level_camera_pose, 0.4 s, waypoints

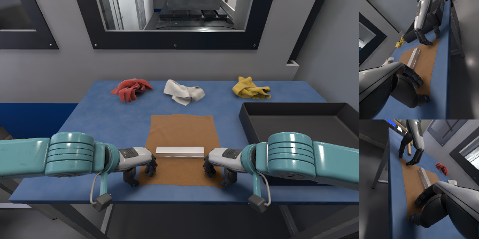R 106 439 233, 0 100 0, -70 0 71, 26, tips 15 26 124, 21 67 126, 4 67 125. L -104 439 235, 0 100 0, -71 0 -71, 29, tips 15 -25 125, 21 -69 125, 4 -68 125. Base. Head 0 43. Camera 456, 0 68 73, 100 0 0
R526610308500600500430500571026t500500500i500500500m500500500 L474610309500600500429500429029t500500500i500500500m500500500 B500500500 E500500

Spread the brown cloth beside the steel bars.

R527610308500600500430500571026m500501500 L474611309500600500429500429029t500501500i500501500
